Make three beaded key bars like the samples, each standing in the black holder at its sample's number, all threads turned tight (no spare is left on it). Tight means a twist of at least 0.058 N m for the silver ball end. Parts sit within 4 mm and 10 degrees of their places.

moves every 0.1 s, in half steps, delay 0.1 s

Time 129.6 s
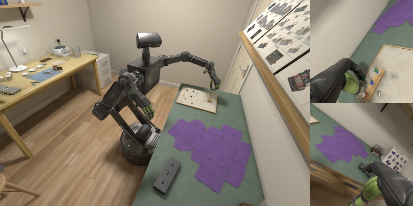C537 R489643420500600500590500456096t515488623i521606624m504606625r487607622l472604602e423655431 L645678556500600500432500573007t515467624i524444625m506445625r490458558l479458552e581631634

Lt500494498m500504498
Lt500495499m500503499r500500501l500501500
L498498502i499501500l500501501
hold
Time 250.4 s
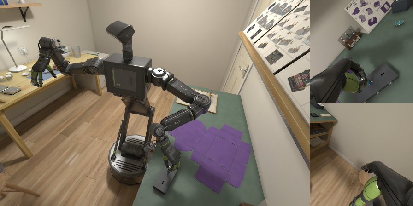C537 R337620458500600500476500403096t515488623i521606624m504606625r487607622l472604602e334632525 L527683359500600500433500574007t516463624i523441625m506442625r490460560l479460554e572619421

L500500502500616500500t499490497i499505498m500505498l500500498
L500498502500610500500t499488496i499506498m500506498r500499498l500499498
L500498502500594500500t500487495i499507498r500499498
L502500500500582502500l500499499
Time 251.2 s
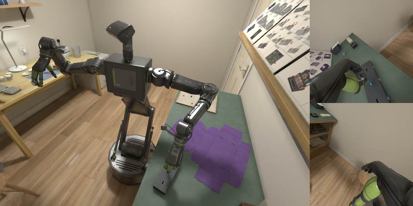C537 R337620459500600500476500403096t515488623i521606624m504606625r487607622l472604602e334632525 L527683359500600500558500581006t516463624i523442625m506442625r490458556l478459551e583614438

L500500500500568500500
L500500500500570500500e489502475
L500500500500572500500i499504499m500504498
L500500500500580500500t499490497
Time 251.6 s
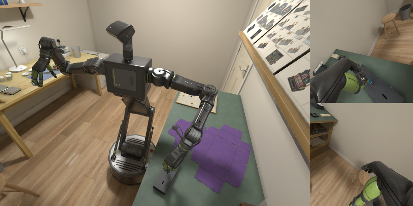C537 R337620459500600500476500403096t515488623i521606624m504606625r487607622l472604602e334632525 L527683359500600500591500542006t515463624i523442625m506442625r490457555l478459551e581614433

L500500502502594500500t499491497
L500500502502608500500i500504499
L500500500500614500500t499492497e434516418
L500500500500616498500
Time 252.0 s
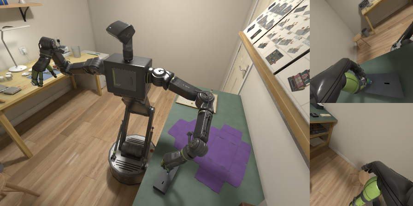C537 R338620458500600500476500403096t515488623i521606624m504606625r487607622l472604602e334632525 L527683359499600500594501466007t515463624i524442625m506442625r490457555l478459551e571619419

L500498500500616498500t499492498
L500498500500594498500
L502498502500550498500t499491497
L502498502500516498500t499491497
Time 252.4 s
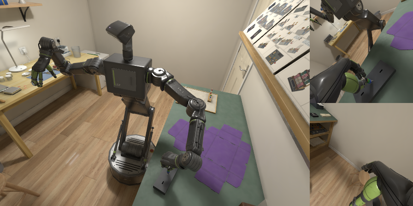C537 R337620458500600500476500403096t515488623i521606624m504606625r487607622l472604602e334632525 L527683359499600500563501423007t515464624i524442625m506442625r490457555l478459551e558620407

Lt499493498i499503499m501503499
Li499502499
L502500502500478498500t499496499i500501499m500502499e513492507
L502500502498434498500t500499500i500501500m499501500
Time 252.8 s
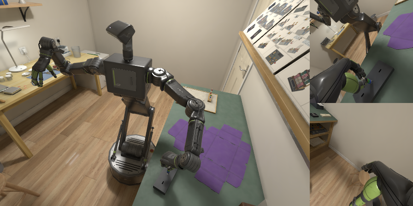C537 R337620458500600500476500403096t515488623i521606624m504606625r487607622l472604602e334632525 L527683358500600500572500430008t514464624i524442625m506441625r490457555l478459551e559620407

L502498502498400500500t500502500i500498501m499498500
L502498502500386502500t501504500i500496501m500496500
L502498502500384502500i500496500
L502498502498388502500i500498500r500501502l500501501e564476582
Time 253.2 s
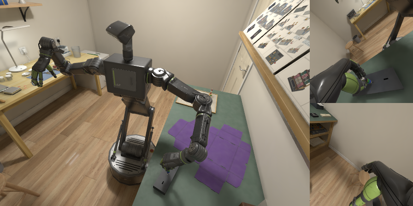C537 R338620458500600500476500403096t515488623i521606624m504606625r487607622l472604602e334632525 L527683359501600501600499495015t515468624i524439625m506438625r490457555l478459551e574618422

L500498502498396502500t500502500i500499500
L498496502498410502500r500502506l500501504
L498498502498424502500i500499500r500501504
L500498500498432502500l501501506
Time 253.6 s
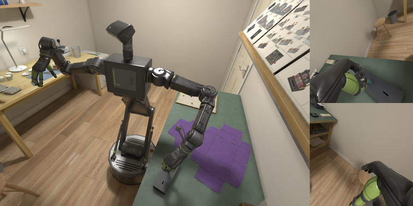C537 R337620459500600500476500403096t515488623i521606624m504606625r487607622l472604602e334632525 L527683359500600500578500563017t515470624i524437625m506437625r490459561l478460555e582614435

L500498500500434500500r500500505
L500498502500434500500l501501504
L500498500498436502500m500499500r500501503
L500498500498434502500r500500501
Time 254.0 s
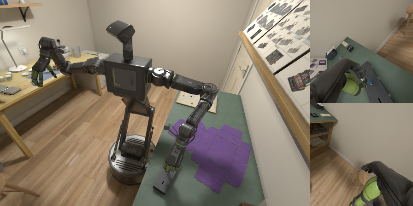C537 R337620458500600500476500403096t515488623i521606624m504606625r487607622l472604602e334632525 L527683359500600500546500589018t515470624i524437625m506437625r490460565l479461559e583613438

L500498498500428500500
L500496498498424500500
L500498498498416500500
L500498498500400502500
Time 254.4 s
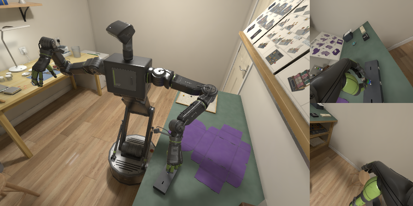C537 R337620459500600500476500403096t515488623i521606624m504606625r487607622l472604602e334632525 L527683359500600500492500600018t515470624i524437625m506436625r490460566l479461560e581615434

L500498498500390502500
L502500498500386500500e442524420
L502500500500384498500
L502498500500384498500e425522422
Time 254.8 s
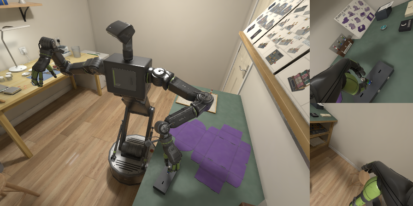C537 R337620458500600500476500403096t515488623i521606624m504606625r487607622l472604602e334632525 L527683359499600499421500562018t515470624i524437625m506436625r490460566l479461560e570620418

L500500502502400500500
L500498502502444500500
hold
hold
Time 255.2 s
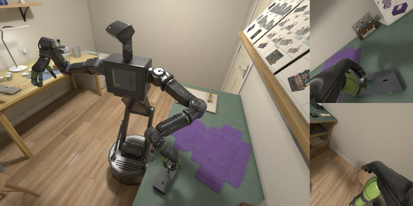C537 R337620458500600500476500403096t515488623i521606624m504606625r487607622l472604602e334632525 L527683359500600499402500520018t515470624i524437625m506436625r490460566l479461560e562623411

hold
hold
Lt500496500i500504500m500503500
Lt500495500i500505500m500505500
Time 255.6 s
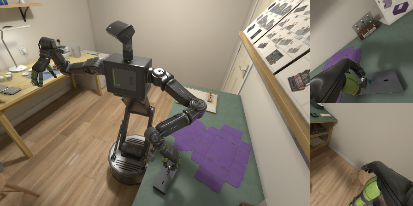C537 R337620458500600500476500403096t515488623i521606624m504606625r487607622l472604602e334632525 L527683359500600500402500521016t515469624i524438626m506437625r490460566l479461560e562623411

Lm500505500
Lt500493498i499503499m500503499
Lt501486495i499506497m500505497r500500497l500500498
Lt501489496i499505498l501500497
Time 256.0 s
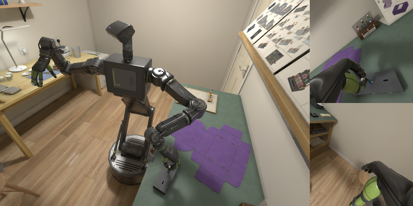C537 R337620458500600500476500403096t515488623i521606624m504606625r487607622l472604602e334632525 L527683359500600500402500521007t515464624i523442625m506440625r490460565l479461559e562623411

L502498502500502500500t501491497r500500497
L502498500500538500500t501489496i499506498m500506497r500500497l501499497
L504498501500582500500m500507497
L503498503500608500500t501488496r500500497l500500498
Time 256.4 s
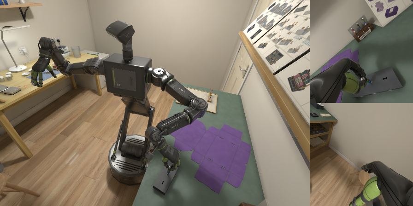C537 R337620458500600500476500403096t515488623i521606624m504606625r487607622l472604602e334632525 L527683358500600500412500548006t516463623i524442625m506441624r491460561l479460555e567622415

L503498505500614500500t501486495i498507498m499507497r500500497l500500498e568466574
L502500502500616498500t501484494i498508497m499508497l500500498
L500500502500616500500t501483494i498509497r499499498l500499498
L500500502500604500500t500484494m500507497
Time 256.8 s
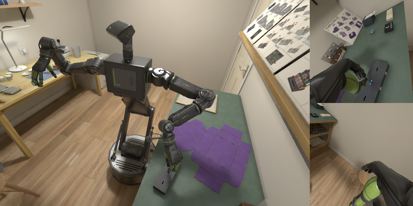C537 R337620459500600500476500403096t515488623i521606624m504606625r487607622l472604602e334632525 L527683359501600501477499597005t516463623i524442625m505442624r490460558l479460553e579616431

L502500500500588502500t500485494i499508497m500506497l500499499
L500500500500580502500t500486495r500499499l500499499
L502500498500574502500t500487496i498507498m500505498
L502500498500568500500t500488496i498506498r500499499l500499499
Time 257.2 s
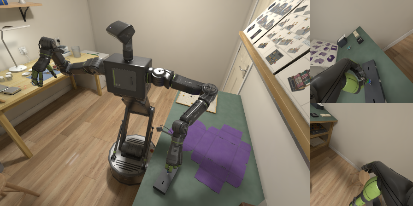C537 R337620459500600500476500403096t515488623i521606624m504606625r487607622l472604602e334632525 L527683359500600501537499593005t516462623i524443625m505442624r490458557l478459552e583613438

L502500498500564500500t500489496r500498499
L500500500500564500500t499491497i499505498m501504498
L500502500500568500500t499492497
L500500500500570500500
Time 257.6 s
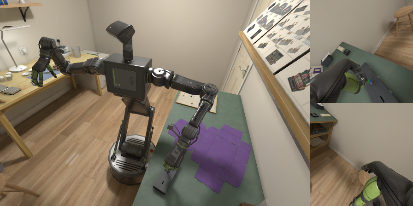C537 R337620459500600499476500403096t515488623i521606624m504606625r487607622l472604602e334632525 L527683359501600500580499560006t515463624i524443625m506441624r490457556l478458551e582614436

L500500500500572502500
L500500500502586500500t500489496m500505498e469512446
L500500500502602500500t500487496i499505498m499506498
L500500500500610500500t500486495i499506498
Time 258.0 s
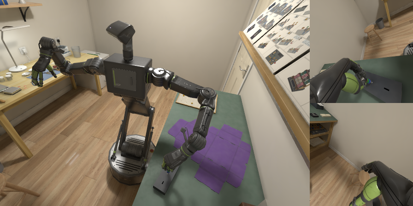C537 R338620459500600500476500403096t515488623i521606624m504606625r487607622l472604602e334632525 L527683359500600500600500499006t515463624i524443625m506441624r490457556l478458551e576617425

L500500502500614500500
L500500502500616498500t500488496e422510419
L500500502500614498500
L500498500500580498500t500489496i498505498
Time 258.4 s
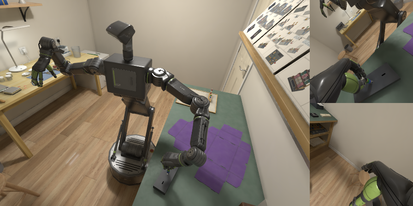C537 R337620458500600500476500403096t515488623i521606624m504606625r487607622l472604602e334632525 L527683359499600500569501427005t515463624i524443625m505442625r490457556l478458551e561620409

hold
L502500502501508496500t500490497m501504498
Lt500492498i499504499
hold
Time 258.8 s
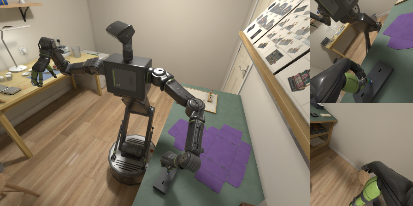C537 R337620458500600500476500403096t515488623i521606624m504606625r487607622l472604602e334632525 L527683359500600500563500422006t515463624i523443625m506441624r490457556l478458551e558620407

Lm500503499
L502500500500496500500t500493498i499503499
L502500502500462500500t500497499i500501499m500501499
L502500502498418500500t500501500i500499500m500499500e561494550
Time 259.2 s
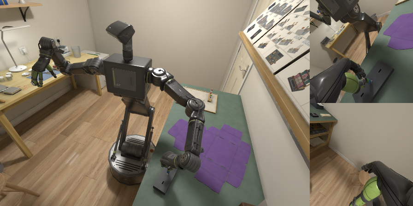C537 R337620458500600500476500403096t515488623i521606624m504606625r487607622l472604602e334632525 L527683359500600501571500429007t515464624i523442625m506441625r490457556l478458551e560620408

L502500502498392500500t500503500i500497500m500497500
L502500502498386502500t500503500i500496500m500497500
L502498502498384502500
L500496502498388502500t500502500r500501502l500501501
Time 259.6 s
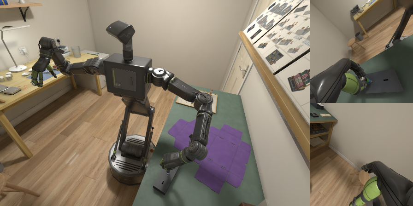C537 R338620458500600500476500403096t515488623i521606624m504606625r487607622l472604602e334632525 L527683359501600500600499502014t515467624i524439625m506437625r490457556l478458551e575618424

L498496502497400503500t500502500r500504504l501503503
L498496502497416503500i500499500r500502506l501502505
L500498500500426502500r500501504l500501503
L500498500500432500500r500500502l500500502
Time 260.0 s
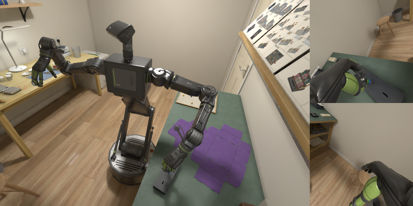C537 R337620459500600500476500403096t515488623i521606624m504606625r487607622l472604602e334632525 L527683359500600500578500563016t515469624i524437625m506437625r490459561l478461555e582614436

L500498502500434500500i500499501m500499501r500500502l500500502
L500496500498434502500
L500498500498434502500r500500502l501500502
L500498500500430500500r500500502
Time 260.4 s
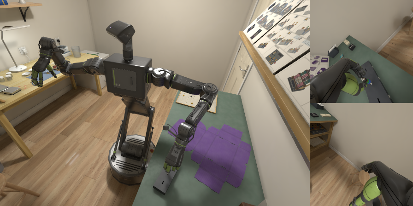C537 R337620459500600500476500403096t515488623i521606624m504606625r487607622l472604602e334632525 L527683359500600500534500594018t515469624i524436626m506436625r490460564l479461558e583614438

L500498498500426500500r500500502l500500502
L501496496498422500500r500500502l500500502
L500498498498410500500
L500498498498394500500e461520434
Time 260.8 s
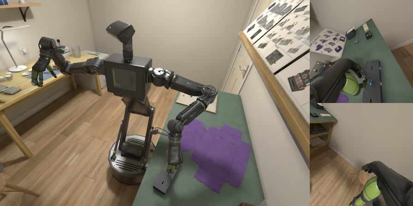C537 R337620459500600500476500403096t515488623i521606624m504606625r487607622l472604602e334632525 L527683359500600500473500596018t515469624i524436626m506436626r490460566l479461560e580617432

L500500498500386502500
L502498498500384500500e435522416
L502502502502384500500
L502498500500388498500
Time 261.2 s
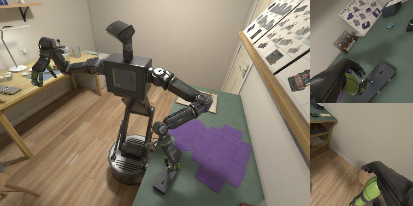C537 R337620458500600500476500403096t515488623i521606624m504606625r487607622l472604602e334632525 L527683359499600499410500544018t515469624i524436626m506436626r490460566l479461560e568621417

L502500502502422498500e449514454
L499500504502466498500
hold
hold
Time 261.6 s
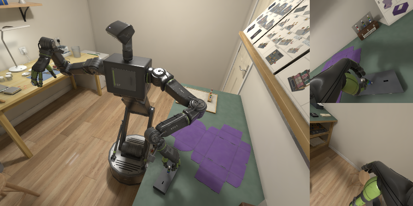C537 R337620458500600500476500403096t515488623i521606624m504606625r487607622l472604602e334632525 L527683359501600499402501520018t515469624i524436626m506436626r490460566l479461560e562623411

hold
hold
Lt500496500i500506500m500505500
L502498500
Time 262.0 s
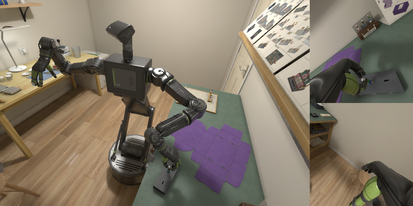C537 R337620458500600500476500403096t515488623i521606624m504606625r487607622l472604602e334632525 L527683359501600500402501521013t515467624i524439626m506439626r490460566l479461560e562623411

Lt501498499i500503499m500502499
Lt501489497i499506498m500505498r500500498l500500498
Lt502482494i498509497m499508496r500500497l501500497
Lt502480493i498511496m499510496
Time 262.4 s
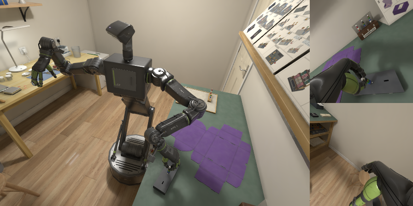C537 R337620458500600500476500403096t515488623i521606624m504606625r487607622l472604602e334632525 L527683359501600500402501521006t515463623i523443625m506442624r490460564l479461558e562623411

L502498502500518500500r500500497l501499497
L502498500500560500500t502483494i498509497m500508497r500500497
L502498500500598500500t502486495i498507497m500507497r500500497l500500498
L502498502500612500500t501486495m500506497r500500497l500500498
